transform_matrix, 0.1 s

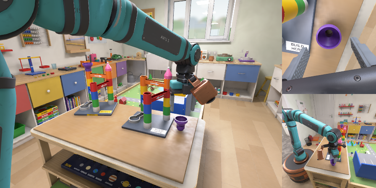R 748 38 876, 0 0 -100, 77 -64 0, 78. Camera 221 -291 1151, 63 71 -33, 75 -67 -2
matrix: 0.643 0.766 -0.003 0.748 0.766 -0.643 0.004 0.038 0.002 -0.005 -1.000 0.876; gripper: 0.078

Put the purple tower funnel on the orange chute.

matrix: 0.643 0.766 -0.002 0.748 0.766 -0.643 0.003 0.038 0.001 -0.004 -1.000 0.866
